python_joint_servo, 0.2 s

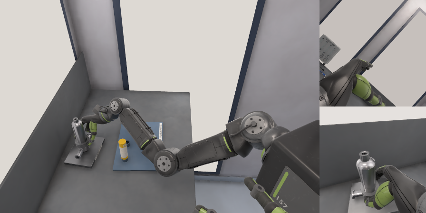R joints 50 22 66 71 1 -75 1, 515 -659 74, 55 29 -78, 47 -88 1, 52, tips 14 12 124, 24 79 125, 6 78 125, -10 40 64, -21 39 58. L joints 75 21 -29 141 39 -81 125, 353 -23 503, 17 -98 -2, -96 -16 -23, 96, tips 15 12 123, 21 -106 124, 4 -106 125, -13 -107 122, -28 -104 102. Torso joints 461. Base. Camera 527 105 851, -33 -68 -65, -90 44 0
right.servo_j([0.875, 0.384, 1.149, 1.243, 0.022, -1.317, 0.011])
right.gripper.move(0.052)
right.move_thumb(0.014, 0.012, 0.124)
right.move_index(0.024, 0.079, 0.125)
right.move_middle(0.006, 0.078, 0.125)
right.move_ring(-0.010, 0.040, 0.064)
right.move_little(-0.021, 0.039, 0.058)
left.servo_j([1.303, 0.361, -0.504, 2.459, 0.673, -1.422, 2.175])
left.gripper.move(0.096)
left.move_thumb(0.015, 0.012, 0.123)
left.move_index(0.021, -0.106, 0.124)
left.move_middle(0.004, -0.106, 0.125)
left.move_ring(-0.013, -0.107, 0.122)
left.move_little(-0.028, -0.104, 0.102)
torso.move(0.461)
base.move(0.000, 0.000, 0.000)

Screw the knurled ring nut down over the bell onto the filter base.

right.servo_j([0.901, 0.171, 1.144, 1.430, -0.351, -1.103, 0.387])
right.gripper.move(0.037)
right.move_thumb(0.016, 0.030, 0.123)
right.move_index(0.023, 0.070, 0.124)
right.move_middle(0.006, 0.070, 0.123)
right.move_ring(-0.010, 0.040, 0.061)
right.move_little(-0.020, 0.039, 0.056)
left.servo_j([1.303, 0.359, -0.506, 2.457, 0.671, -1.421, 2.174])
